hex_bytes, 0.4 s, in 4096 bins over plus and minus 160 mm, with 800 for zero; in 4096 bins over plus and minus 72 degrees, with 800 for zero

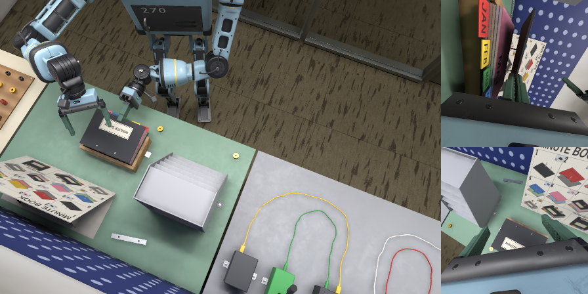R -410 1006 404, 15 81 -57, -97 0 -26, 110. L -378 1214 522, -38 10 -92, -4 -100 -9, 3. Base. Camera 1324, 2 95 32, 100 -2 0

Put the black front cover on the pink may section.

8008008008008008000007FE772811800800800FFE800800800
